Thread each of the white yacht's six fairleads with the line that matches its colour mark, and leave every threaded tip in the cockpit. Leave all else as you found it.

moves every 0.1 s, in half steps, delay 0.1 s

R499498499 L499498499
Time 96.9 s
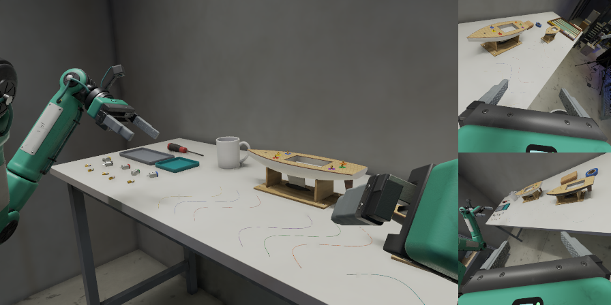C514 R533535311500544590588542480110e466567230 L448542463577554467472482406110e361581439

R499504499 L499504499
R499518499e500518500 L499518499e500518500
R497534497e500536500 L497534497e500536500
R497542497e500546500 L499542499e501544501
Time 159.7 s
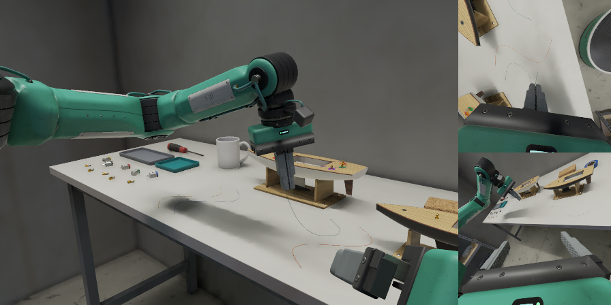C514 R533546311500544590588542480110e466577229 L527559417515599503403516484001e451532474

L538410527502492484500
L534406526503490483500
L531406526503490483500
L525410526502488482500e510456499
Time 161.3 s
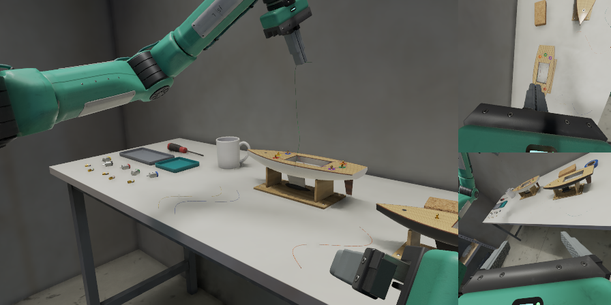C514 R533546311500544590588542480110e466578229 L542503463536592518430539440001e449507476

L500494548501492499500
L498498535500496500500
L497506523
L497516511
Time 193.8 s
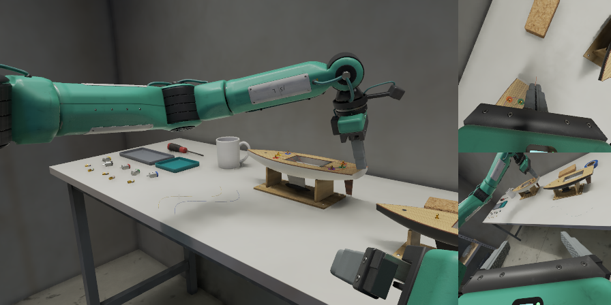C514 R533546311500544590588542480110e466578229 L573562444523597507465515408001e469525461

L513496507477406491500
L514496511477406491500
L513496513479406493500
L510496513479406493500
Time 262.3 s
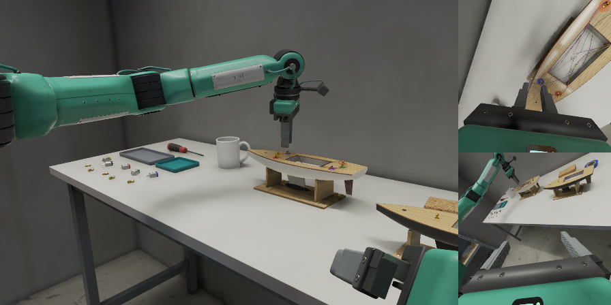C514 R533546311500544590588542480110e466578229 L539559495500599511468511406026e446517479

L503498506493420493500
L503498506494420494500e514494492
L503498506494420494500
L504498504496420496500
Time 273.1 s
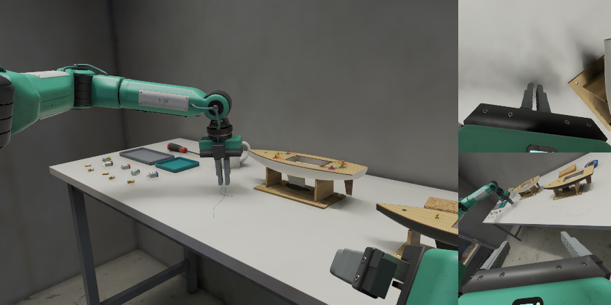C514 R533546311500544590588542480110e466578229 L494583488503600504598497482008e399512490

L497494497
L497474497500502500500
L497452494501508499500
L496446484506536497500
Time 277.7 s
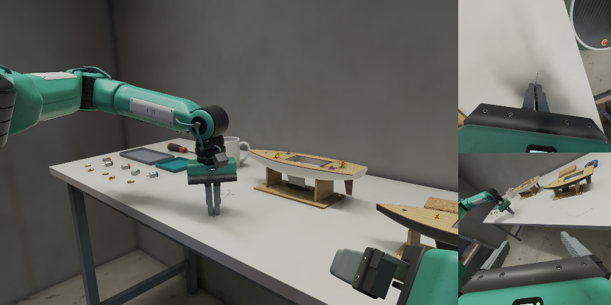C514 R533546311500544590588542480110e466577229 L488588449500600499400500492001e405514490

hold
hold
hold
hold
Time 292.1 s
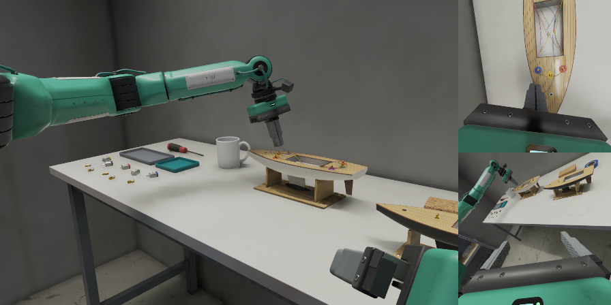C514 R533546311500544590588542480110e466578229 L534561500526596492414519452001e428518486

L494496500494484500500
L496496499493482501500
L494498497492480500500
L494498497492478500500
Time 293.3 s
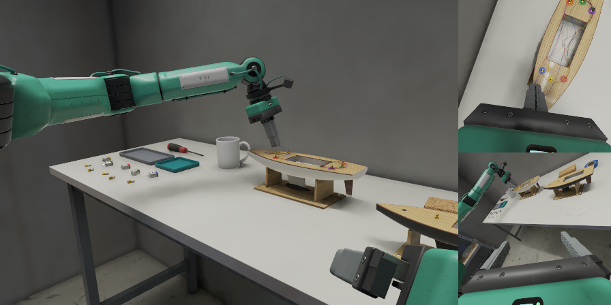C514 R533546311500544590588542480110e466578229 L532561499530595487443507418001e424518487

L497496497497492500500
hold
hold
L499498499
L500500497e506492500
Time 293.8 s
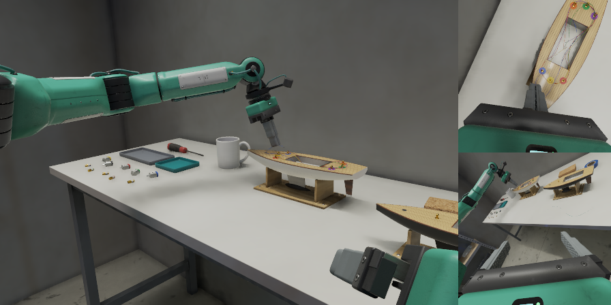C514 R533546311500544590588542480110e466578229 L532561499530594487448505415001e423518487

L501500493e507492499
L501498493e506502497
L499500493
L500498494
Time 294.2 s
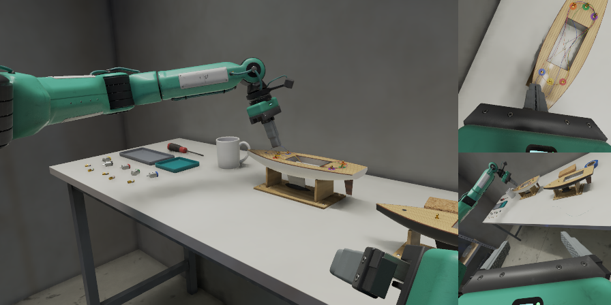C514 R533546311500544590588542480110e466578229 L533561499530594487447505415001e424517487

hold
hold
hold
L499500496
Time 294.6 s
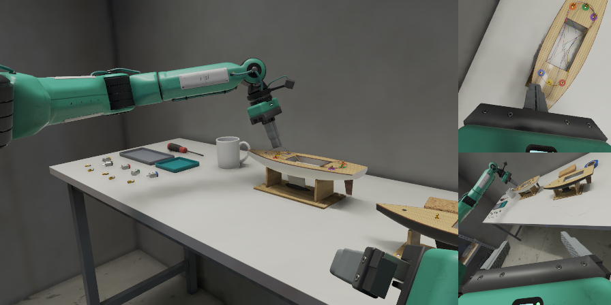C514 R533546311500544590588542480110e466578229 L533561498530594487447505415001e424517487

hold
L500500494
L500500494
L499500493
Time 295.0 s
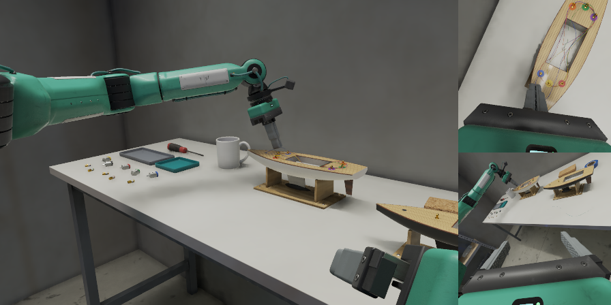C514 R533546311500544590588542480110e466578229 L533562498530594487447505415001e424517487

L500498494
L500498494
L500498494
hold
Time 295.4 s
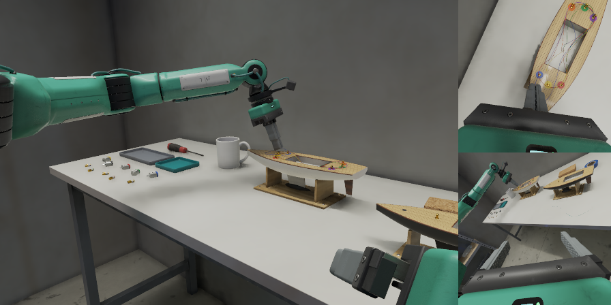C514 R533546311500544590588542480110e466578229 L534562497530594487447505415001e424517487

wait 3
L499498496
L501500493
L503500492501502501500
L503500492504504504500
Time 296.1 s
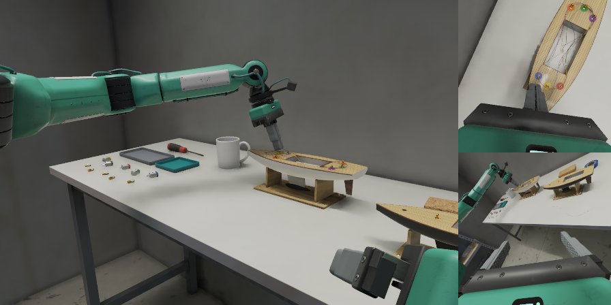C514 R533546311500544590588542480110e466578229 L534563496530594487447505415001e424518487

L501500493506506506500
L503498494504508507500
L504498493506510509500
L503498494506510509500
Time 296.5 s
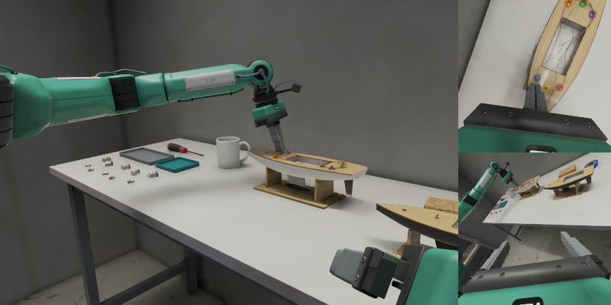C514 R533546311500544590588542480110e466578229 L535563495525596489443505418001e428518486

L503498494506508509500
L503498494507508507500
hold
L500496497503502503500
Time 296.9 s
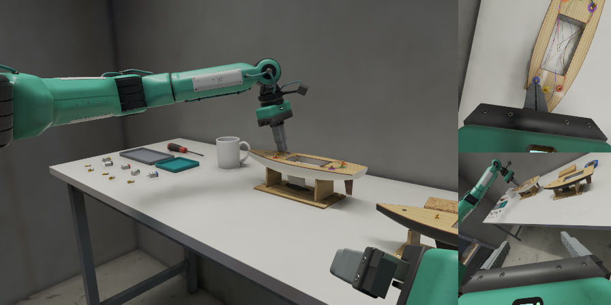C514 R533546311500544590588542480110e466578229 L536564494519598492437506422001e432518484

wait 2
L497498497
hold
L499496499500502500508
L499496499
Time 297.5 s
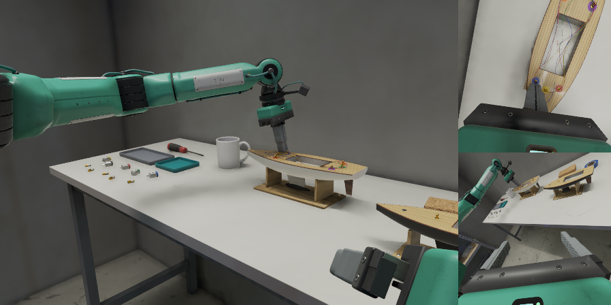C514 R533546311500544590588542480110e466578229 L536564494518598492437506423001e433518484

hold
hold
L497496497
L500486494
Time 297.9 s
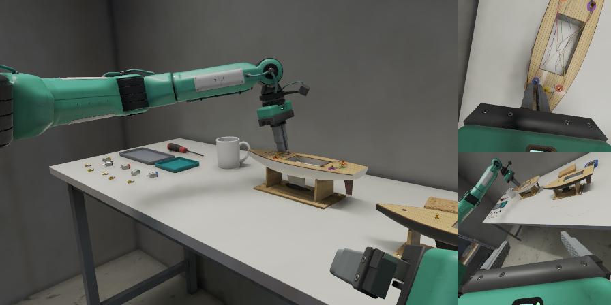C514 R533546311500544590588542480110e466578229 L536563494518598492436505423008e434518484

L503476494
L503480494
hold
hold
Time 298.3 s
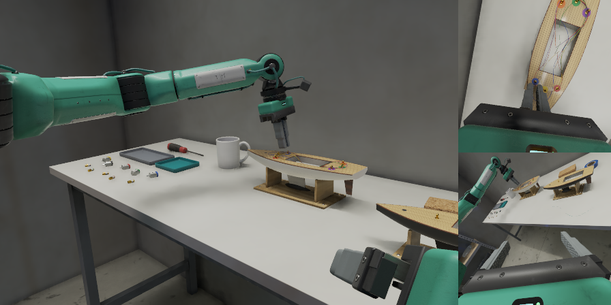C514 R533546311500544590588542480110e466578229 L537560493518598492436505423008e435518484

hold
L499498496500506500492
L500498494501516501500
L503498492506526503500
L504498490506532503500
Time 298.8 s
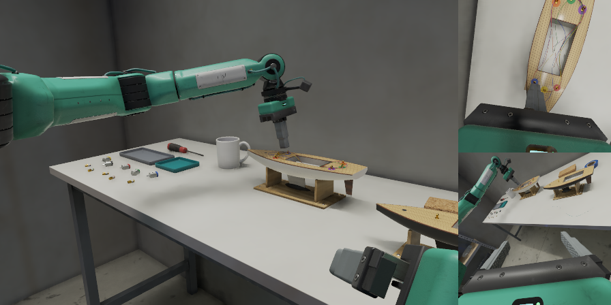C514 R533546311500544590588542480110e466578229 L537561493516598492430505428000e435518483

L504500487506534503500
L503500489504536504500
L503500489504536504500
L504500487504536504500
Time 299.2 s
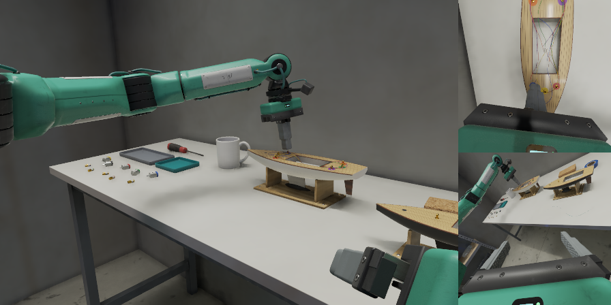C514 R533546311500544590588542480110e466578229 L539561491511599492414506449000e439518482

L503500489504534504500
L504498490503532503500
L501498493501524501500
L500498494501514501510
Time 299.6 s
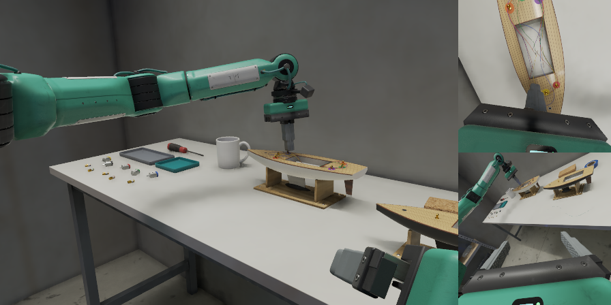C514 R533546311500544590588542480110e466578229 L540562489507599492404504472000e443518480

L499496496501506501509
hold
hold
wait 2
L499502499
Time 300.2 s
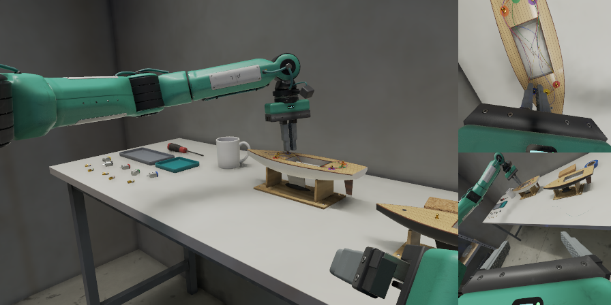C514 R533546311500544590588542480110e466578229 L540562488506600492403504476008e444518480

L499506499
L499510499
L499508499
hold
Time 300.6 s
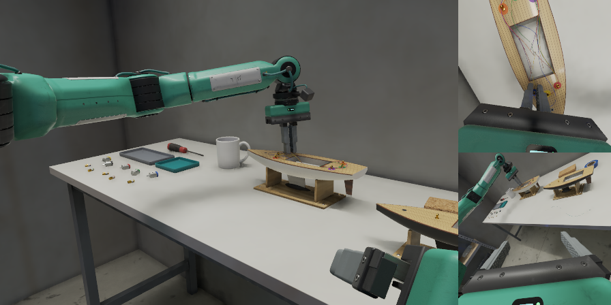C514 R533546311500544590588542480110e466578229 L540564488506600492403504476008e444519479

hold
L497498497501500499497
hold
L499498499500500500500
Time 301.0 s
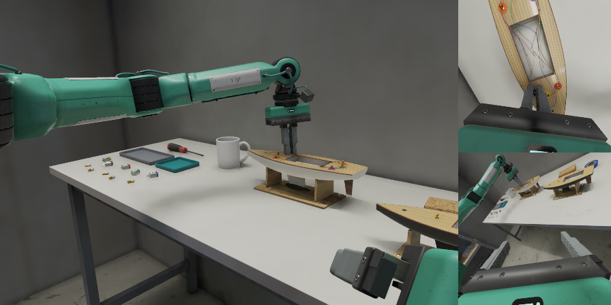C514 R533546311500544590588542480110e466578229 L540564488506600493403504476001e444519480

L499496499
hold
hold
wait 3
L499494493
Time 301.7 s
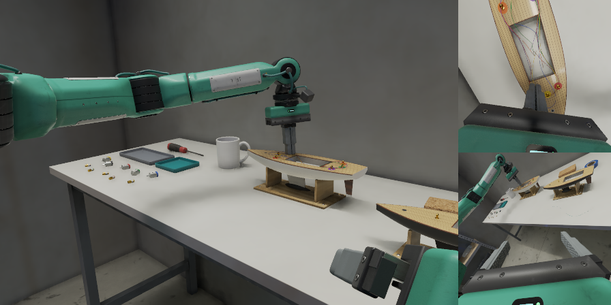C514 R533546311500544590588542480110e466578229 L540564489506600492403504476001e444519480

L502492487
L504490484
L507490484
L504492490
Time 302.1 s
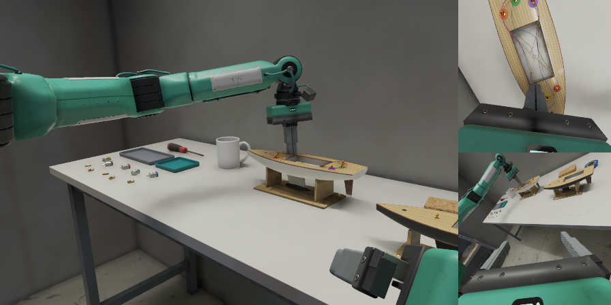C514 R533546311500544590588542480110e466578229 L541563486506600492403504476001e445519479

hold
hold
hold
hold
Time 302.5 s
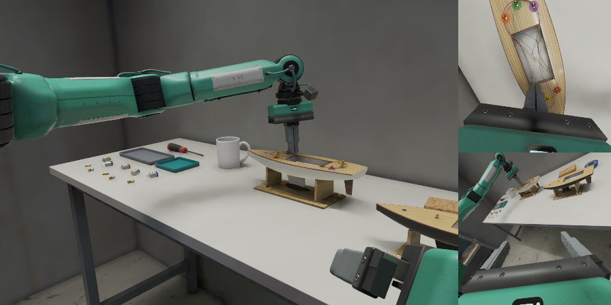C514 R533546311500544590588542480110e466578229 L542563486506600492403504476001e445518479

L503498489503492497500
L509498480507482493500
L514498472511472489500e493494504
L517498466514466486500
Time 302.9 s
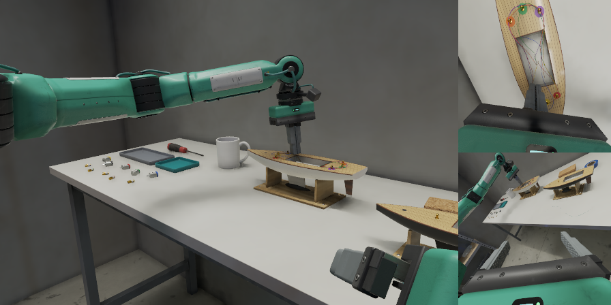C514 R533546311500544590588542480110e466578229 L543563483510599496406508468001e444519479

L520498463513462485500
L520502466511464486500
L519510470509474489500
L517516472506484492500
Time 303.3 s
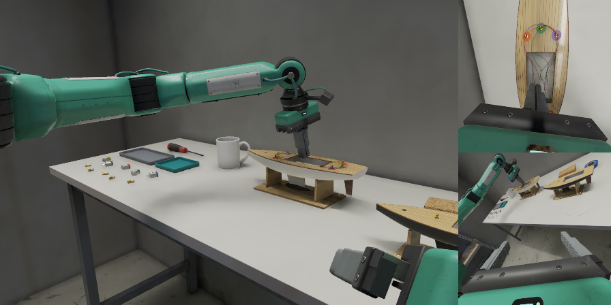C514 R533546311500544590588542480110e466578229 L548564476519598509419521446001e443518480

L514518477503492494500
L511518483
L504512490
hold
